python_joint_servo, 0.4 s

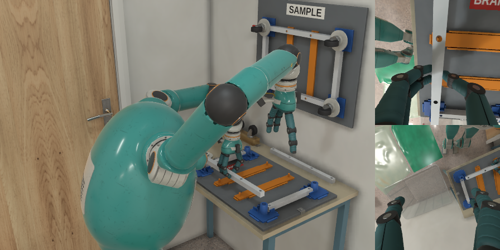R joints -5 140 51 101 139 -95 -46, 366 -243 1191, 0 0 -100, 0 100 0, 126, tips 0 -75 146, 12 74 147, -12 74 147. L joints 86 58 -66 134 -94 90 116, 323 116 893, -3 -2 -100, 93 36 -4, 13, tips 0 15 144, 12 -15 146, -12 -15 146. Torso joints 446. Base. Camera -112 -1285 1691, 17 91 -38, 98 -20 -3
right.servo_j([-0.083, 2.441, 0.889, 1.769, 2.419, -1.653, -0.802])
right.gripper.move(0.126)
right.move_thumb(0.000, -0.075, 0.146)
right.move_index(0.012, 0.074, 0.147)
right.move_middle(-0.012, 0.074, 0.147)
left.servo_j([1.504, 1.004, -1.160, 2.336, -1.636, 1.576, 2.019])
left.gripper.move(0.013)
left.move_thumb(0.000, 0.015, 0.144)
left.move_index(0.012, -0.015, 0.146)
left.move_middle(-0.012, -0.015, 0.146)
torso.move(0.446)
base.move(0.000, 0.000, 0.000)

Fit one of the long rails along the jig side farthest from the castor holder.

left.servo_j([1.487, 0.991, -1.172, 2.341, -1.652, 1.568, 2.025])
left.gripper.move(0.000)
left.move_thumb(0.000, -0.015, 0.126)
left.move_index(0.012, 0.010, 0.134)
left.move_middle(-0.012, 0.011, 0.134)
